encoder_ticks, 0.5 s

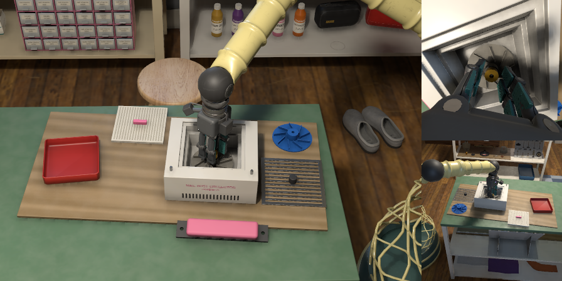R joints 119 11 58 85 122 70 92, 793 86 83, 1 -1 -100, -53 -85 0, 38. Torso joints 441. Base. Camera 717 1304 1332, 5 -71 -70, -100 -8 2
3399,2174,2707,3012,3432,2846,3098,38,441,0,0,2048

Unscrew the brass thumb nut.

3396,2175,2712,3012,3428,2848,3072,15,441,0,0,2048
